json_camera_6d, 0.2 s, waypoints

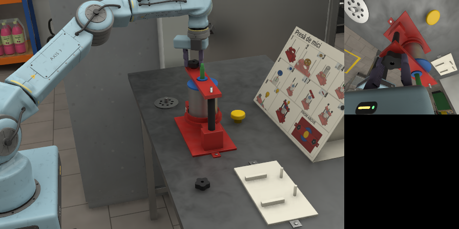R 87 -165 1421, 6 88 48, 96 8 -26, 36. Base. Camera 736, -5 -88 -47
{"arm": {"position": [0.087, -0.165, 1.421], "rotation": [0.272, -0.471, 0.839, 0.961, 0.083, -0.265], "gripper": 0.036}, "base": [0.000, 0.000, 0.000]}

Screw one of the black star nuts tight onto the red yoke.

{"arm": {"position": [0.082, -0.161, 1.414], "rotation": [0.664, -0.382, 0.643, 0.746, 0.287, -0.601], "gripper": 0.000}, "base": [0.000, 0.000, 0.000]}
